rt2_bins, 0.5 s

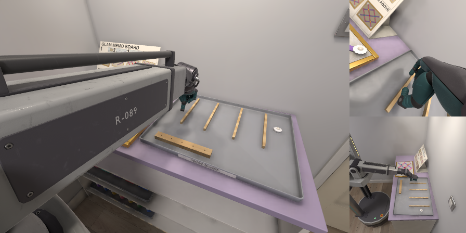R 696 118 58, 0 1 -100, 94 34 0, 18, tips 17 22 105, 17 75 105, 7 35 84, -9 31 77, -18 32 68. Base. Camera 132 -172 458, 69 42 -58, 51 -86 -1

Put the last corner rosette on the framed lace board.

0 152 36 128 128 128 81 202 128 128 128 128 128 128 128 128 128 128 128 128 128 128 128 128 128 128
